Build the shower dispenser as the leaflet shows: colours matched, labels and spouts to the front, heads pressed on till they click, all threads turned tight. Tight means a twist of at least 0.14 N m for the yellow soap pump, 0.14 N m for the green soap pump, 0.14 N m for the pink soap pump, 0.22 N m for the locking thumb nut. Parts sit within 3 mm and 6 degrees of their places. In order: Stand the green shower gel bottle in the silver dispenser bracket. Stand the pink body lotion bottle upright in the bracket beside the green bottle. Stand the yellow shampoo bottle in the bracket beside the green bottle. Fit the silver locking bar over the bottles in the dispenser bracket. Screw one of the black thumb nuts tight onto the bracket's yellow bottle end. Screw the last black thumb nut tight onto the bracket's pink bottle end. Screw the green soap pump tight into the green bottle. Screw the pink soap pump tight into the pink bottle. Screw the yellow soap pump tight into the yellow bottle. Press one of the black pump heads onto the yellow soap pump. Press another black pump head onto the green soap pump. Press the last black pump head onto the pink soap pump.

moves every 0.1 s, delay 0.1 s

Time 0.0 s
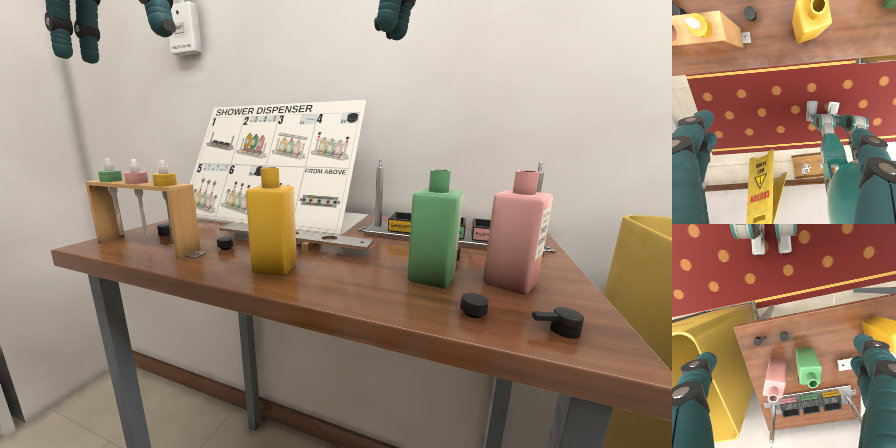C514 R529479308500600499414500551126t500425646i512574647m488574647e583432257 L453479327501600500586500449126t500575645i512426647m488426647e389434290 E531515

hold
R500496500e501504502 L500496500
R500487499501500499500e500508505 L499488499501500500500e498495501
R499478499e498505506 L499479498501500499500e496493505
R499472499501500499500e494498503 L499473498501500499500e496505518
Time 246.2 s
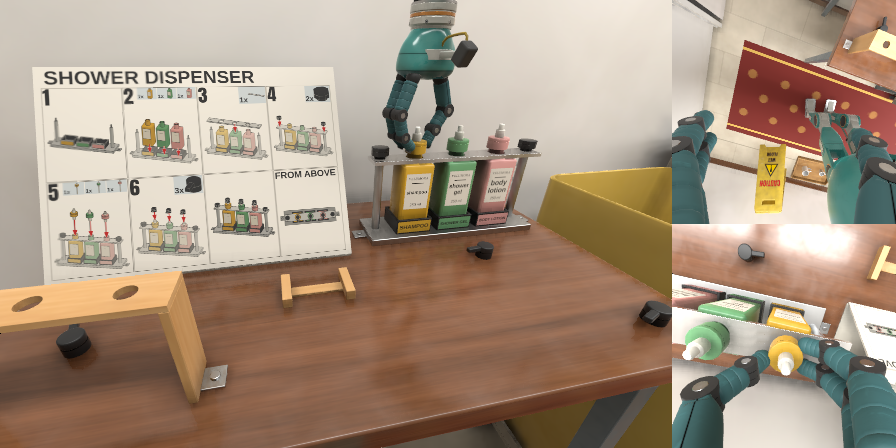C527 R531531370500600500405500468023t500480645i512521646m488519646e580471313 L388483235500600501589500545126t500575645i512426647m488426647e376459169 E473527

R500499499499538501500
R500499499500535501500m500484494
R500499499500527500500
R500499499500520500500
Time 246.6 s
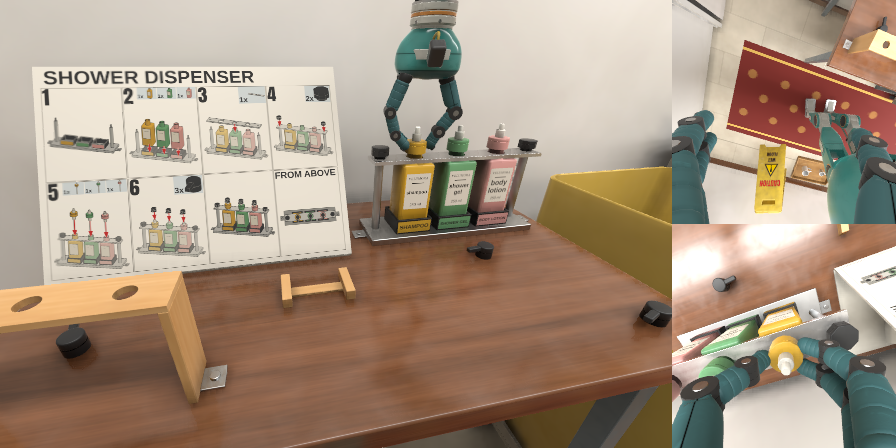C527 R532531370500600500401500516023t500480645i512521646m488519646e580471312 L388483235500600501589500545126t500575645i512426647m488426647e376459169 E473527

R500499500500515500500
R500500500500511500500
hold
hold
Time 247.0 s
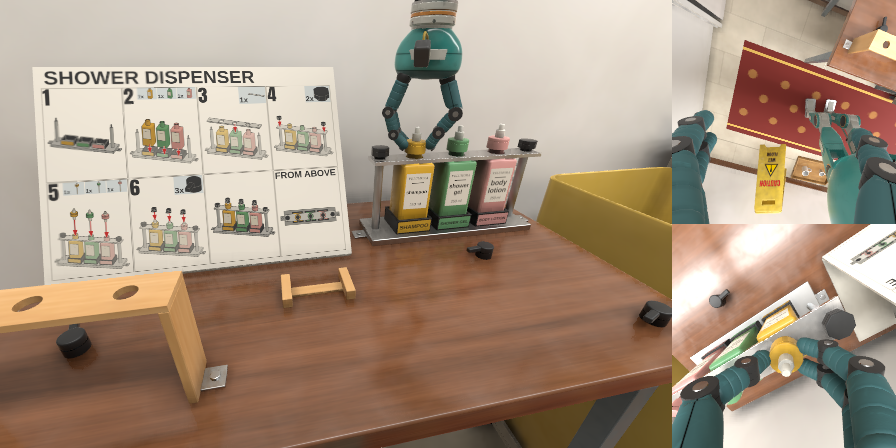C527 R532531370500600500405500531023t500480645i512520646m488520646e580471313 L388483235500600501589500545126t500575645i512426647m488426647e376459169 E473527

R500499500500498500500t500516494i500488496m500487496
R500499500500496500500t500505498i500496499m500495499
Rt500499500i500501500m500501500
Rt500498500i500502500m500502500
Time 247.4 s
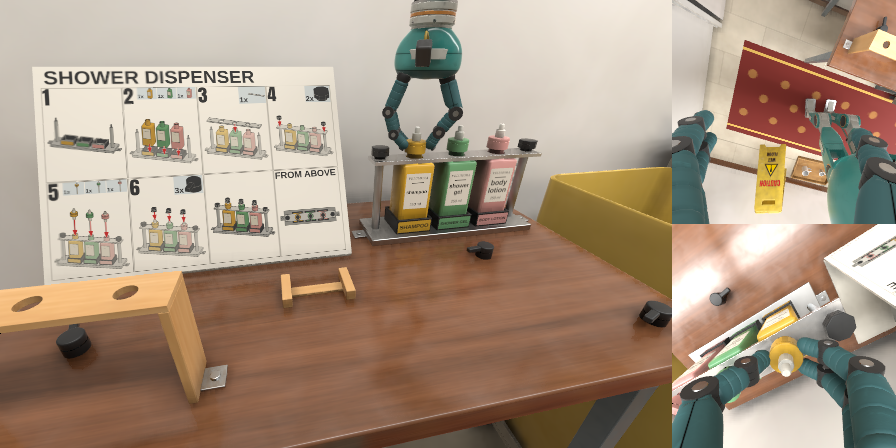C527 R532531370500600500404500527026t500478645i512521647m488521647e580471313 L388483235500600501589500545126t500575645i512426647m488426647e376459169 E473527

R500499500500500500500t500497500i500503500m500503500
Rt500496500i500504500m500504500
Rt500495500i500505500m500505500
Rt500497500i500503500m500503500
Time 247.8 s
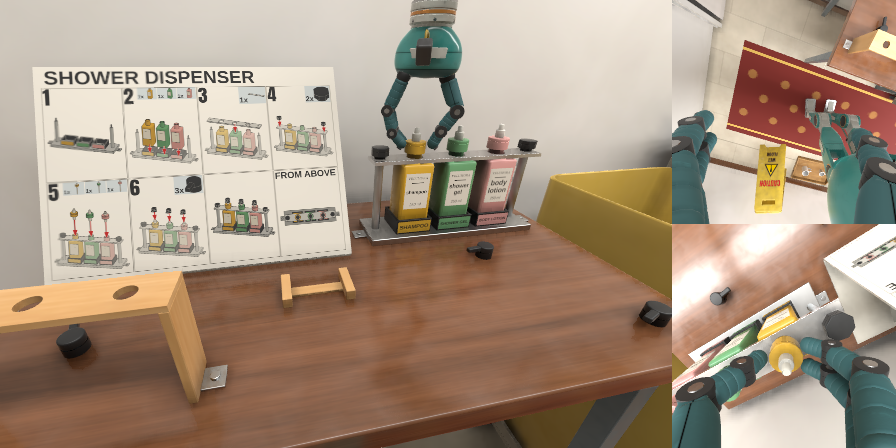C527 R532531370500600500404500527034t500474645i512525647m488525647e580471313 L388483235500600501589500545126t500575645i512426647m488426647e376459169 E473527

R500499500
R500490500
R500479499
R498472498
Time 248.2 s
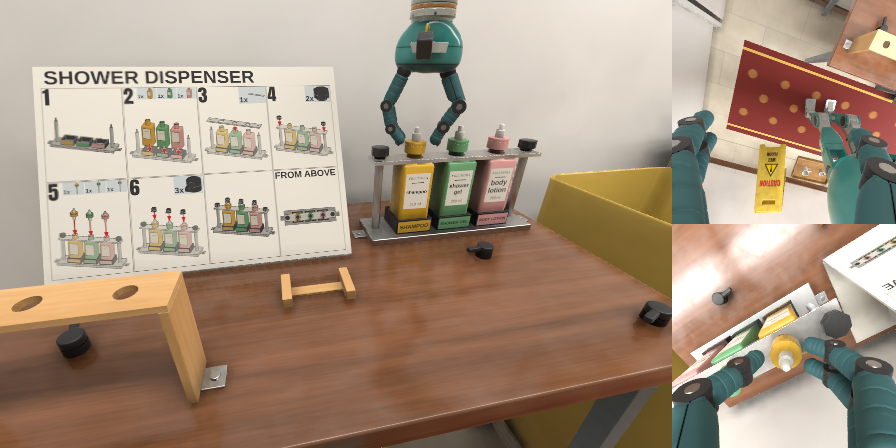C527 R532526370500600500404500527037t500473645i512526647m488527647e580469312 L388483235500600501589500545126t500575645i512426647m488426647e376459169 E473527

R495472496500497500500
R484480489500484500500
R471489481500470500500
R463497476500461500500
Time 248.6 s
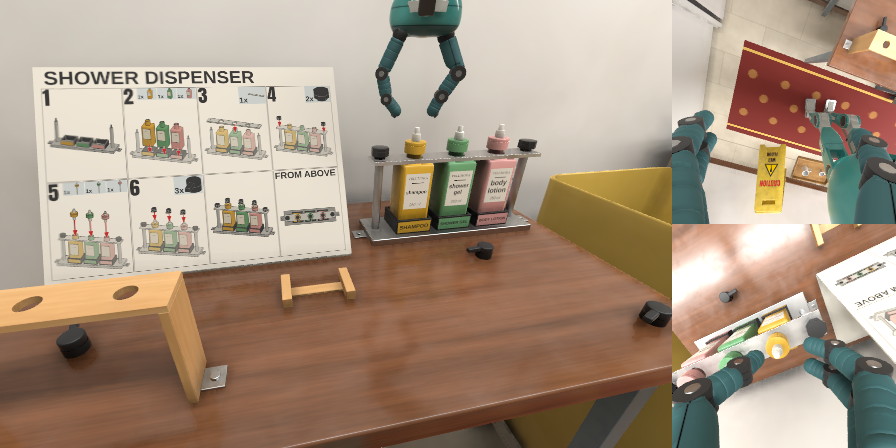C527 R525518365500600500400500504037t500473645i512526647m488527647e578466313 L388483235500600501589500545126t500575645i512426647m488426647e376459169 E473527

R460501474500456500500e485498503
R459505473500454500500
R458507472500454500500
R458508473500454500500
